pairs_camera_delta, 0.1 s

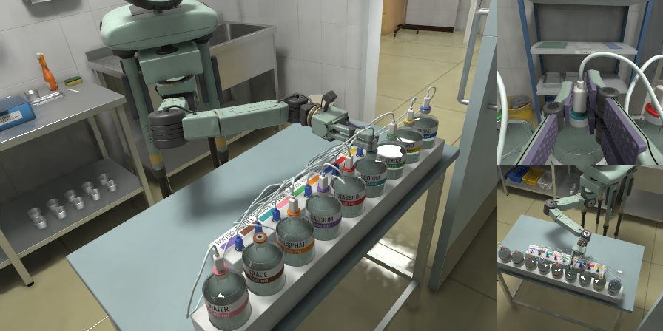R 292 -66 887, 64 40 -66, -77 40 -50, 14. Base. Camera 666, -12 -84 -53

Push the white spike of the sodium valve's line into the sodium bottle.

position x=+0 y=-1 z=-1 rotation rx=-0.4 ry=+0.2 rz=-0.3 grip=+12 | base forward=+0 left=+0 turn_left=+0.0
